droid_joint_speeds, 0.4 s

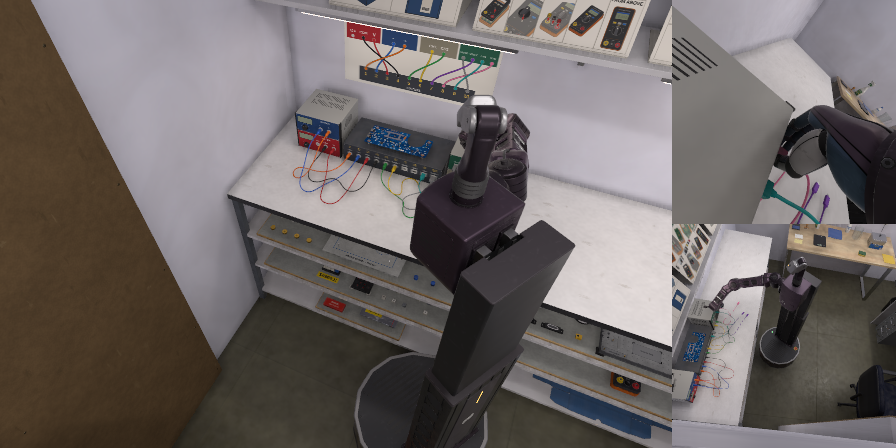R joints 71 55 -123 48 -88 78 -30, 353 -547 935, -2 -4 -100, -88 -47 4, 11, tips 12 29 103, 18 51 105, 4 52 105, -10 48 102, -23 49 92. Torso joints 845. Base. Camera -365 581 2125, 55 -35 -76, -56 -82 -3

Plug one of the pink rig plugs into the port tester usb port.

[-0.02, -0.02, 0.01, -0.07, 0.02, 0.00, -0.05, 1.00, 0.003, 0.022, -0.015, 0.000, -0.013, -0.005, -0.001, -0.003, -0.002, 0.000, 0.000, 0.000, 0.000, -0.002, 0.000, 0.000, 0.000, 0.000, 0.000]
